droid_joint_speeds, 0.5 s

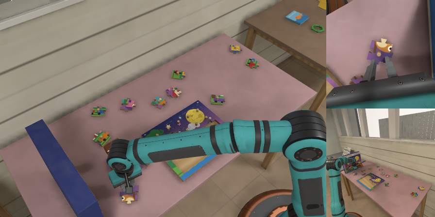R joints -54 16 97 0 67 55, 492 593 38, 0 0 -100, 1 100 0, 26. Camera -29 746 1099, 56 -33 -76, -51 -86 0

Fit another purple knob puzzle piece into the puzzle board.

[-0.02, -0.01, 0.04, 0.00, -0.04, 0.02, 0.76]
